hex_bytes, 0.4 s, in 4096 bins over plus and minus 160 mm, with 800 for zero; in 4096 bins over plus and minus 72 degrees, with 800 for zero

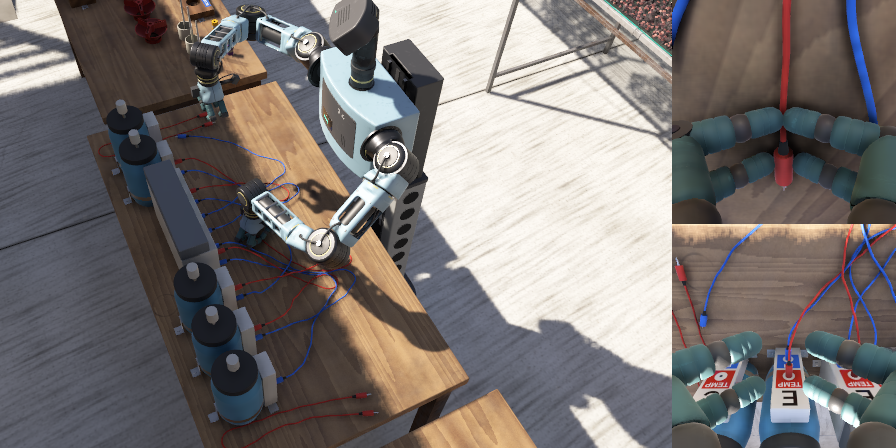R -302 1384 1428, 0 100 0, 45 0 -89, 26, tips 19 -21 109, 19 21 109, -19 21 109, -19 -21 109. L -166 1634 1154, 0 100 0, -60 0 -80, 0, tips 19 7 109, 19 -8 109, -19 -14 108, -19 14 108. Base. Camera 1626, 4 80 60, 100 -5 0

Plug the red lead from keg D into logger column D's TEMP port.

800800800800800800C35800800800800800800800800800800800800800800800800800800FFF80076F7558008E86FB80091A7058006E5705800800800
